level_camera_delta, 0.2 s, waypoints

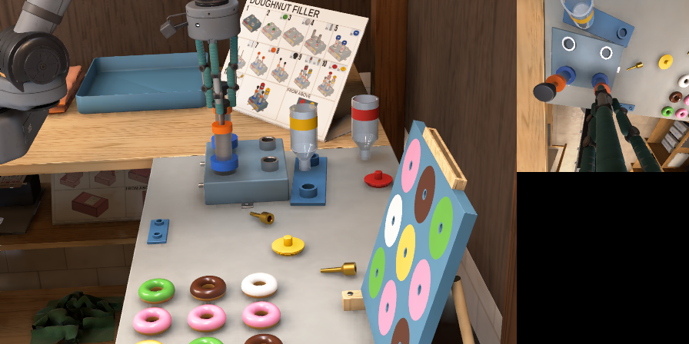R -100 566 1603, 2 100 0, 84 -2 -55, 34. Camera 764, -2 41 91, 100 4 0

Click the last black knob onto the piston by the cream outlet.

R498505500499500502491
